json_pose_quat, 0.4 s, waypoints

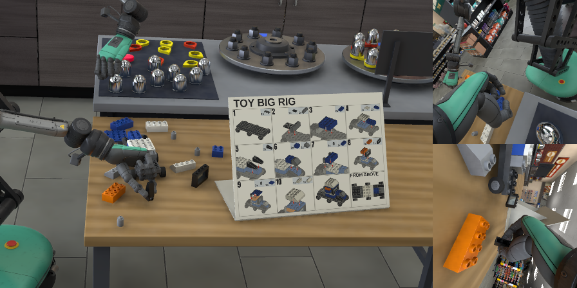R 647 -265 41, 66 -48 -58, 59 81 0, 3, tips 15 34 124, 16 61 125, 7 44 67, -10 41 60, -21 40 54. L 394 191 121, -1 1 -100, 36 93 1, 5, tips 18 -32 106, 18 -61 108, 7 -43 74, -10 -41 66, -22 -39 60. Base. Camera 1015 -1747 969, -12 88 -46, 98 18 8
{"right": {"position": [0.647, -0.265, 0.041], "rotation": [0.435, 0.275, 0.846, -0.141], "gripper": 0.003, "thumb": [0.015, 0.034, 0.124], "index": [0.016, 0.061, 0.125], "middle": [0.007, 0.044, 0.067], "ring": [-0.010, 0.041, 0.060], "little": [-0.021, 0.040, 0.054]}, "left": {"position": [0.394, 0.191, 0.121], "rotation": [0.005, -0.182, -0.983, -0.005], "gripper": 0.005, "thumb": [0.018, -0.032, 0.106], "index": [0.018, -0.061, 0.108], "middle": [0.007, -0.043, 0.074], "ring": [-0.010, -0.041, 0.066], "little": [-0.022, -0.039, 0.060]}, "base": [0.000, 0.000, 0.000]}

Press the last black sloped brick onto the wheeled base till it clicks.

{"right": {"position": [0.638, -0.256, 0.043], "rotation": [0.421, 0.348, 0.819, -0.178], "gripper": 0.000, "thumb": [0.016, 0.039, 0.123], "index": [0.016, 0.056, 0.124], "middle": [0.006, 0.044, 0.067], "ring": [-0.010, 0.042, 0.060]}, "left": {"position": [0.394, 0.192, 0.121], "rotation": [0.007, -0.183, -0.983, -0.001], "thumb": [0.018, -0.033, 0.106], "ring": [-0.010, -0.041, 0.065], "little": [-0.021, -0.039, 0.059]}}
